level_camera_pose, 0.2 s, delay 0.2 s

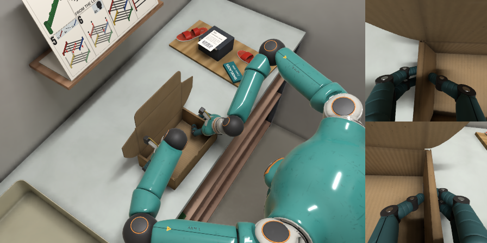R 55 1168 793, -50 70 51, 60 -14 79, 6, tips 0 -11 143, 12 13 146, -12 11 146. L -101 1141 598, -35 93 12, 58 11 81, 14, tips 0 12 139, 12 -19 143, -12 -18 143. Base. Camera 1195, 0 82 57, 100 0 0
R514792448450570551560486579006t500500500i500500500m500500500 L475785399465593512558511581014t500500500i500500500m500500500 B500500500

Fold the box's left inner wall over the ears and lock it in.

R514793448450570550560486579000t500503499i500494498m500495498 L475789399462592507558518580023t500509505i500499503m500498503
